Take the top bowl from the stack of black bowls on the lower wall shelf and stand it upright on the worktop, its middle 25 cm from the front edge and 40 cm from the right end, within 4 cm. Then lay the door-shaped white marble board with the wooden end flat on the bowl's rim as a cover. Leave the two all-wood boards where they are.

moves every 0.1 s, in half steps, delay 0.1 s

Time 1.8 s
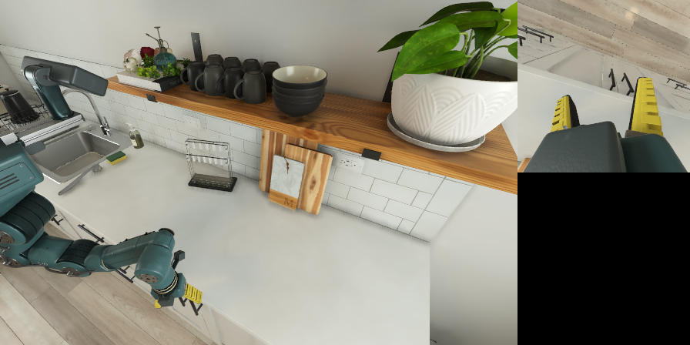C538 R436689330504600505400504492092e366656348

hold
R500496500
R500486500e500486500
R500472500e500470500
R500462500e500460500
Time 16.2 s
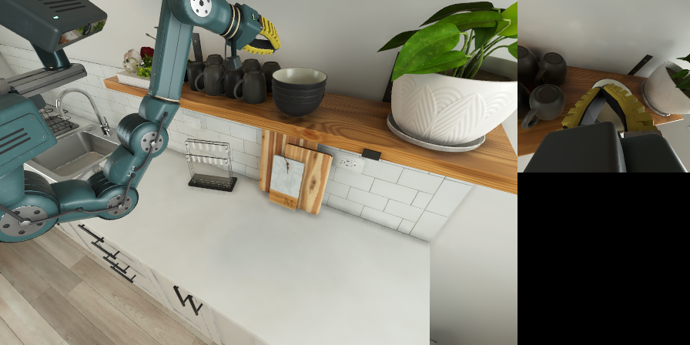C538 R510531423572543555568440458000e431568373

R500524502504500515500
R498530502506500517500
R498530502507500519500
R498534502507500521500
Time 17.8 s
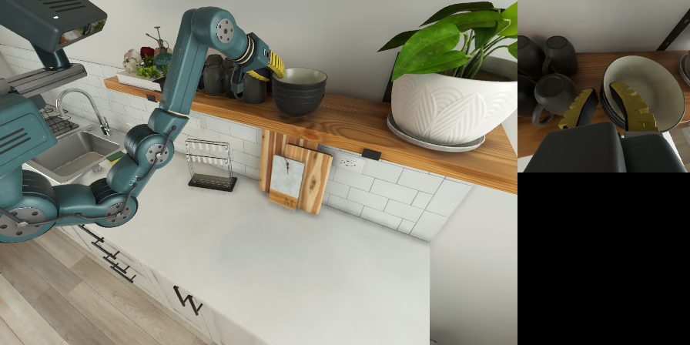C538 R511550425557557559582467453020e434574371

hold
hold
hold
hold
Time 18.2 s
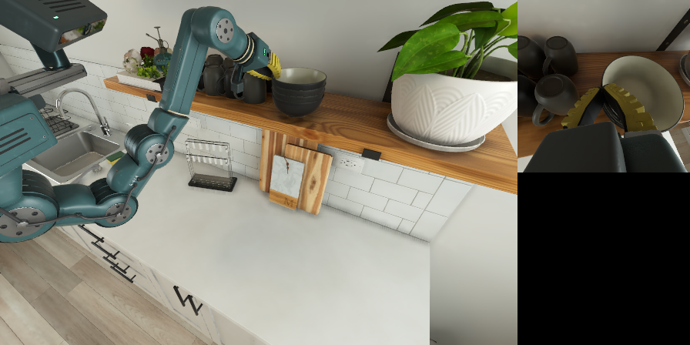C538 R511550425557557559582467453000e434574371

R500500500
R500490500498500498500
R500480500499500494500
R500472500499500492500
R500472500499500494500
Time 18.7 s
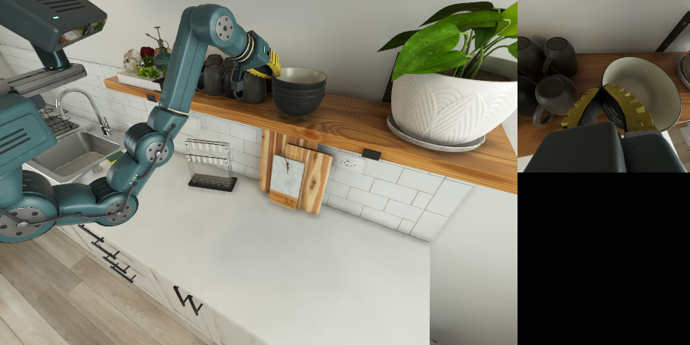C538 R511548425558556559581466453001e434573371

R500470500499500494500
R498470498497500493500
R498468498497500493500
R500466498
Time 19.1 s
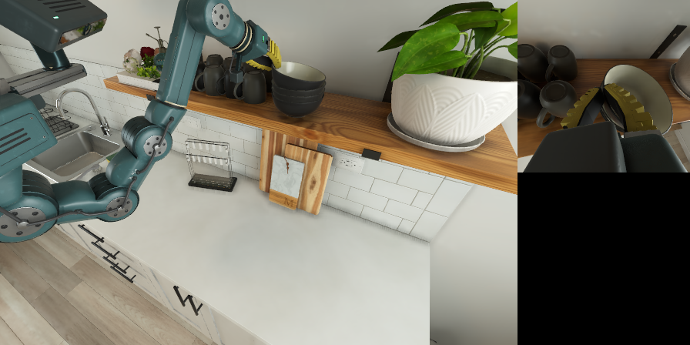C538 R511542425560555559580462454001e434569372

R501464496
R499462496
R499462496
R499464496
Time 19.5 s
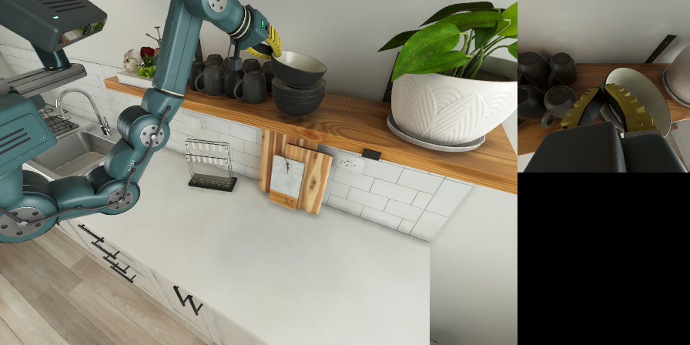C538 R511535425560554558580461454001e434562372

R499468496
R499472496
hold
R500494500
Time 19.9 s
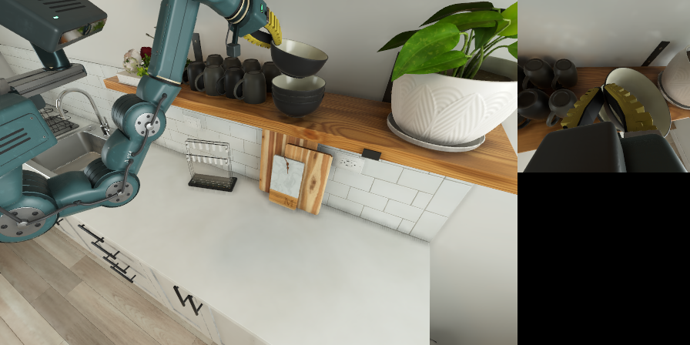C538 R510528424560554558580461454001e433555371

hold
hold
R497498481501502496500
R494498461
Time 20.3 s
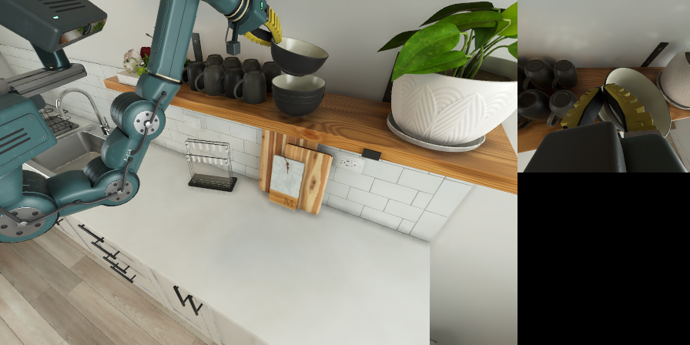C538 R510527424560554558580461454001e433555371

R493500442503504496500
R492500430503506496500
R490502418502508498500
R489502413503506496500
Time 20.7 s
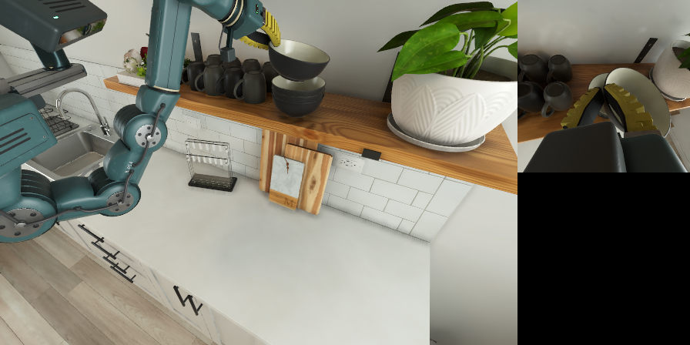C538 R509527412564551557577460450001e434562367

R489504413503506496500
R491506414503508496500
R492514416503506496500
R494528420502506498500
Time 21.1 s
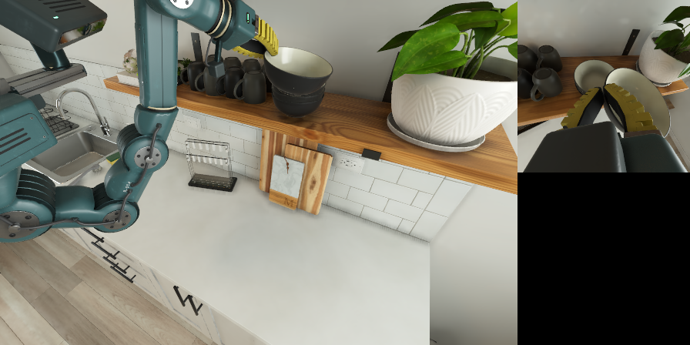C538 R506528393568548555573460445002e436569359

R497548429500504498500
R501568439500502498500
R506586458498500498500
R511598477
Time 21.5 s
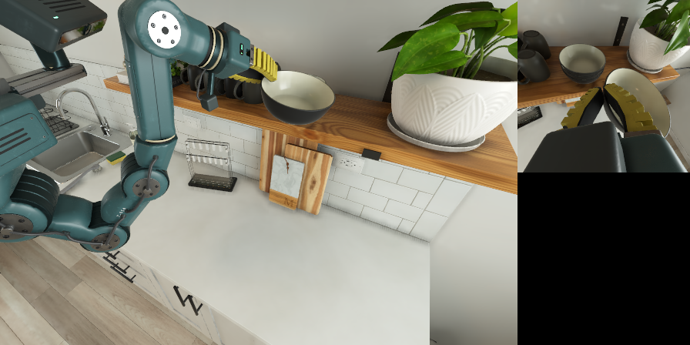C538 R505538377571545554571460441001e437582349

R514604490496498499500
R515604496496496499500
R514602498
R514602498498496500500
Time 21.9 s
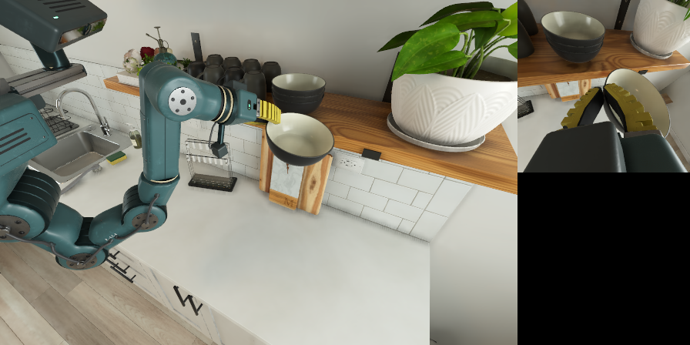C538 R508561374570546555571459443002e432601344

R514602498496496501500
R514604498
R512602498496498499500
R512602498496496499500
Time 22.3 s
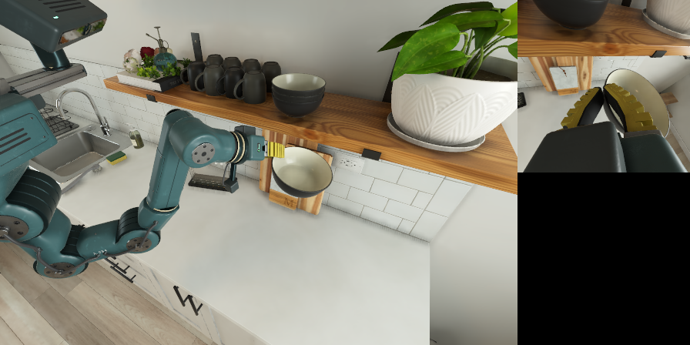C538 R511584373568547556573458446002e425616341

R514602498
R514604498498498500500
R512602498496496497500e464538484
R512600498496496497500e466530485
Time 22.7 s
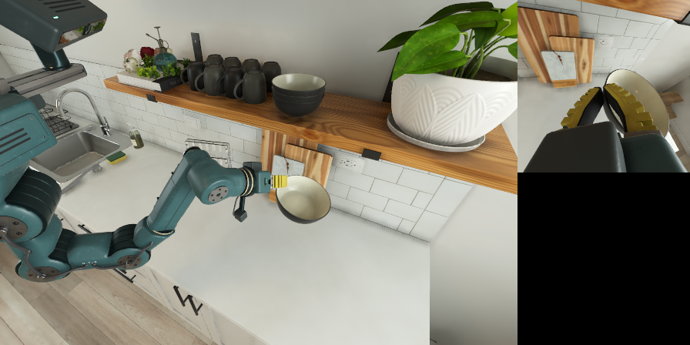C538 R514607373567548557574458448002e417628337

R515602496
R514604498498498500500
R512602498496496499500
R512602498
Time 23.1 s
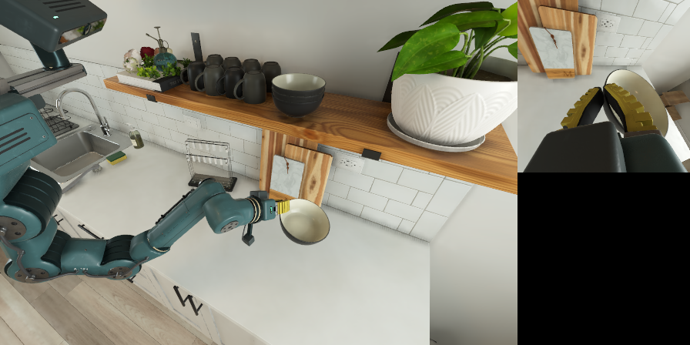C538 R517631373566549558575456451002e411634334

R515600496498498500500
R515600496496496499500
R515600496
R512600498496498497500
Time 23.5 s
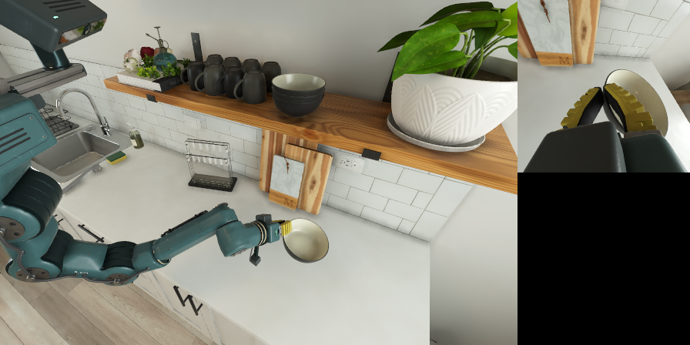C538 R520654372564550559577456454002e409639333

R512596498
R512588498498498500500
R510572498498498500500
R508554499496498497500
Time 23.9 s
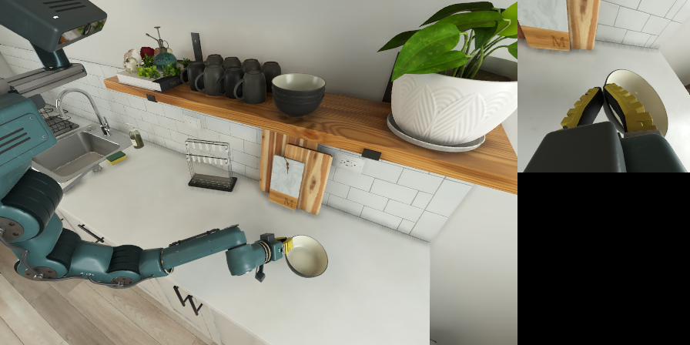C538 R523676372563551559578455456002e411642333

R504538501
R500528500499500496500
R500524500497500493500
R500524500497500491500
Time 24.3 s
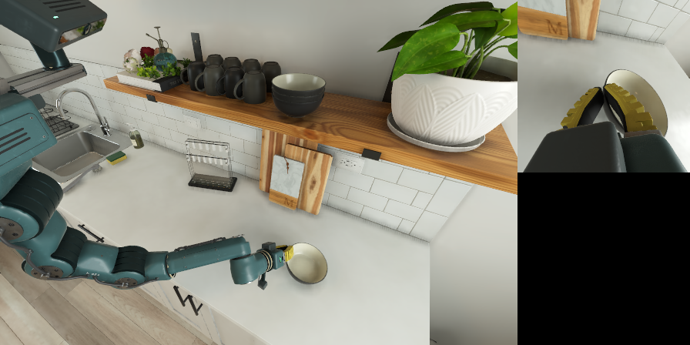C538 R524685372563550559577453457002e413644333

R500522500497500491500
R496524499497500493500
R498522500497500493500
R500520500499500494500
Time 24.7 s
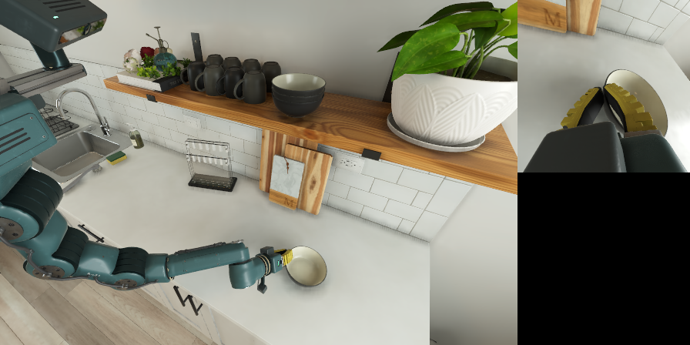C538 R524691371565548558575449458002e412645333

R498514500499500496500
R500504500500500498526
R500500500
hold
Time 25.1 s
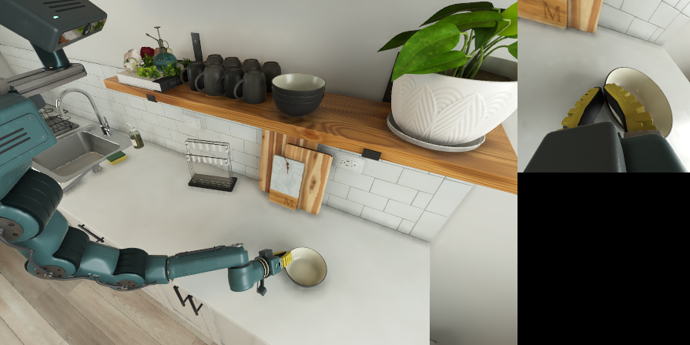C538 R523694372567546558573446458005e412646333

hold
hold
hold
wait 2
R494480499
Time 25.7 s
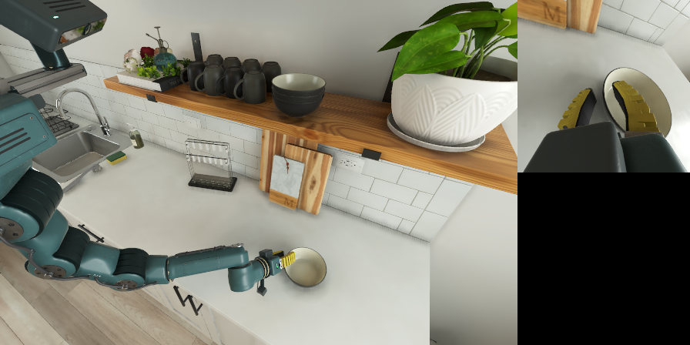C538 R523694372567546558573446458033e412646333

R486458500500500500512
R479444505504502503500
R476442515507506507500
R475452535512514514500
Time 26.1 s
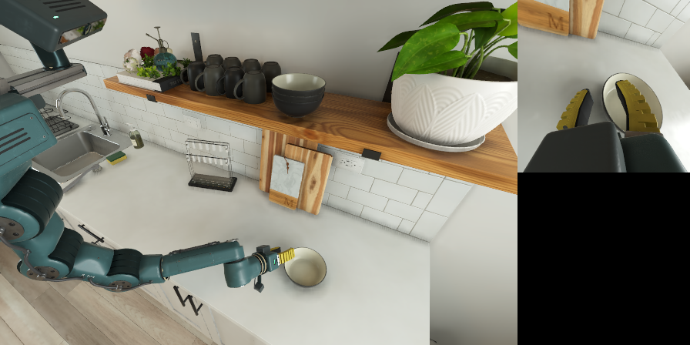C538 R521686372567546558573447457046e407646332

R474464553517520519500
R475468559519520521500
R475470559521520521500
R475472559521522521500
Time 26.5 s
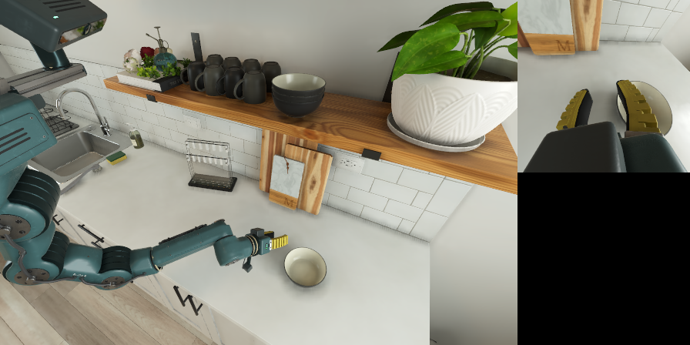C538 R515677382568549555573462443046e402644334

R473474559521522521500
R473472559521522523500
R473470557521522523500
R475470557521522521500
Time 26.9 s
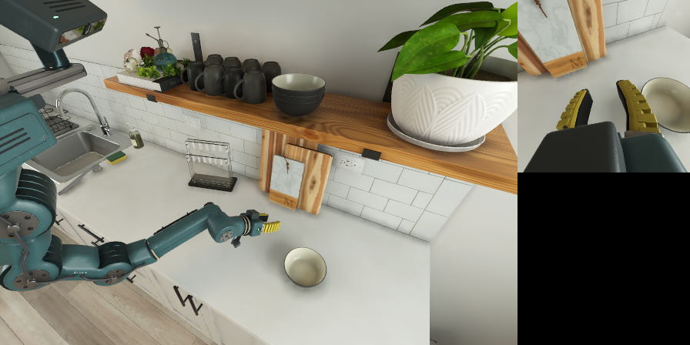C538 R509671395568552551567484427046e400643336

R475472559521522521500
R473472559521522523500
R473472559521522523500
R473472559521520521500
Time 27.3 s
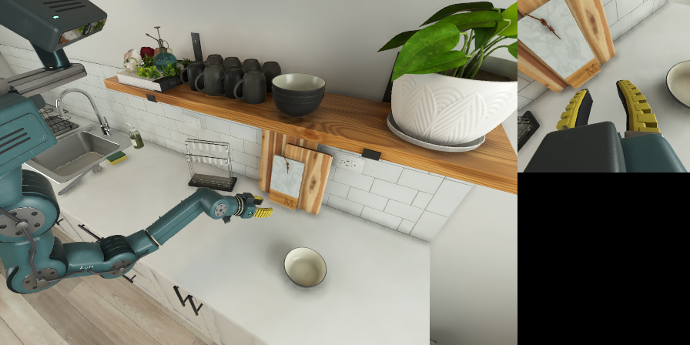C538 R503664407568556548554507416046e401641341

R475472559521520521500
R475472559521522523500
R477472561521522523500
R482480568519520521500
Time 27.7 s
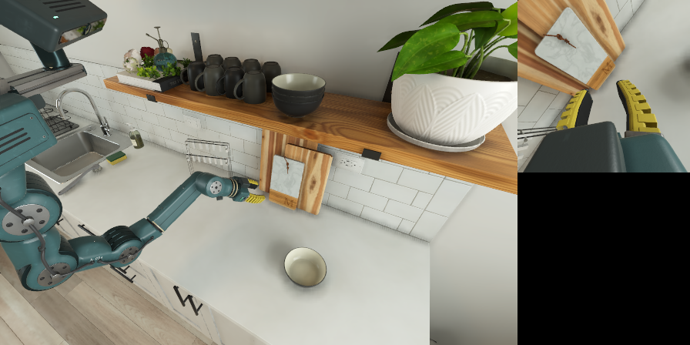C538 R497658421566560546536528411046e403639348

R491490575519520521500
R503502587519520521500
R514510595519520521500
R522518594517516519500
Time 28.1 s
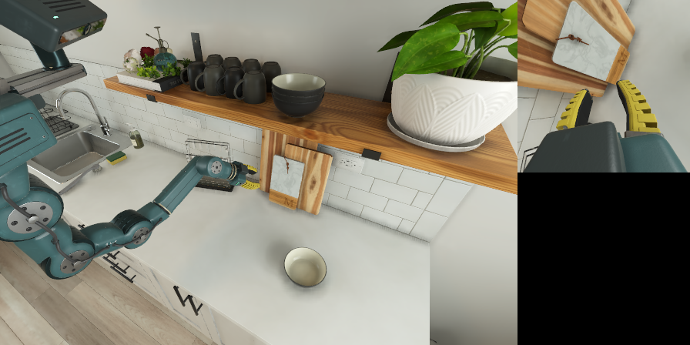C538 R495656437563564544516545412046e408634360

R526524583514512514500
R521522562509510509500
R514514541505506505500
R507508519504502503500
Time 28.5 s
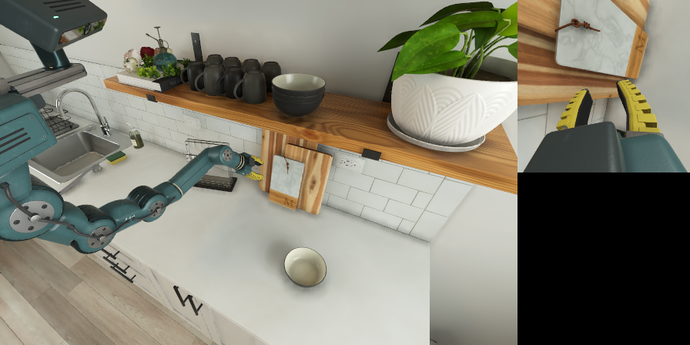C538 R500660456561566544500555416046e415625375

hold
hold
hold
R513508508
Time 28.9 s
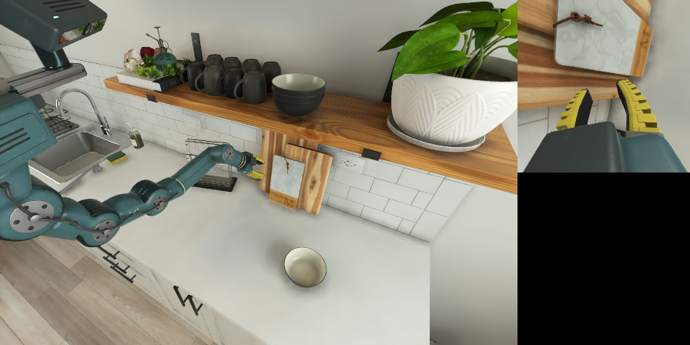C538 R501661458560566544499556417046e417623377

R526516518
R531518521
R531520521
R530520517500502500500
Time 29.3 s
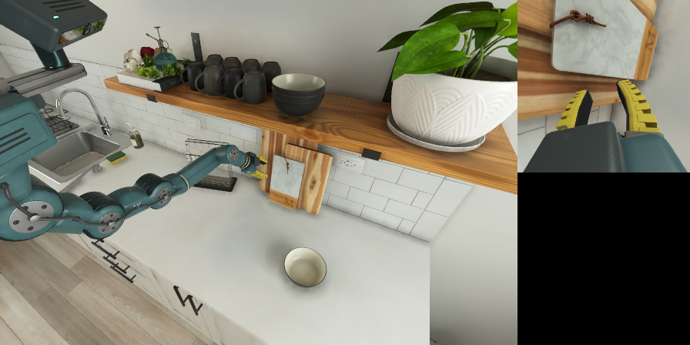C538 R506664461560566544499556417046e420618381

R526512512
R518508503
R515504496e512490504
R513504492e508496499
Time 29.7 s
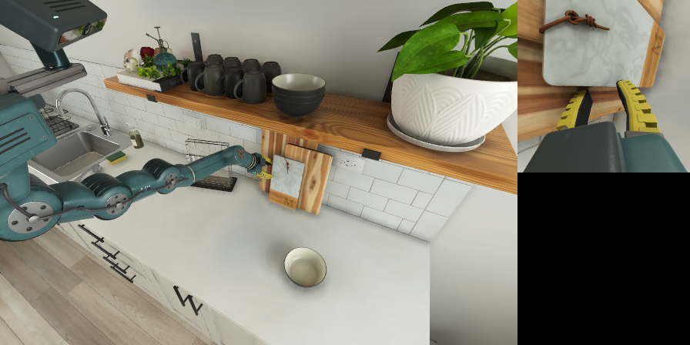C538 R511667464561566544498556417046e426610387

R513500492e509496497
R510496489e501508490
R502498484
R497498481
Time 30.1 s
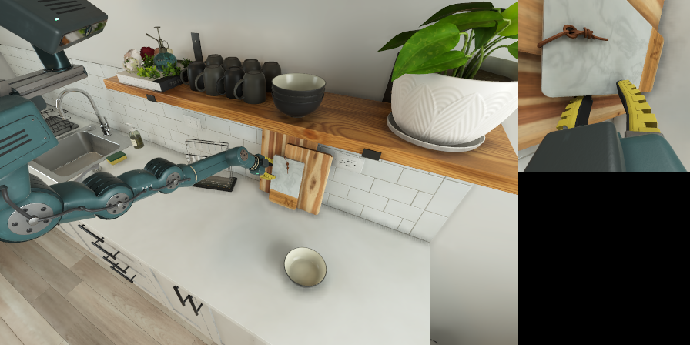C538 R514667462561566544498556417046e428610386

R495496477500502500492
R498496473497506504500
R500496472493510505500
R504490472489516506500
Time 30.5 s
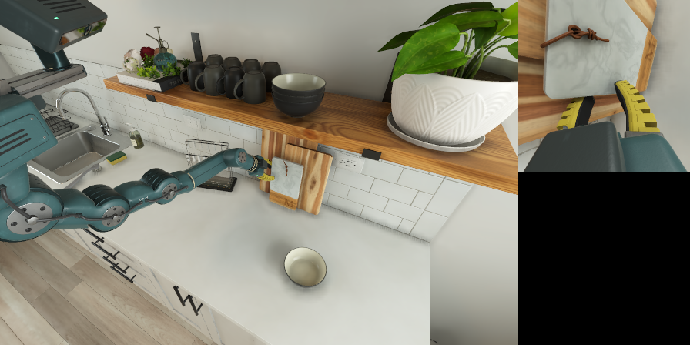C538 R512666457561567542497555417039e425616382

R504488472487520508488
R504488474487520508500
R504490472487520508500
R506490475487520508500
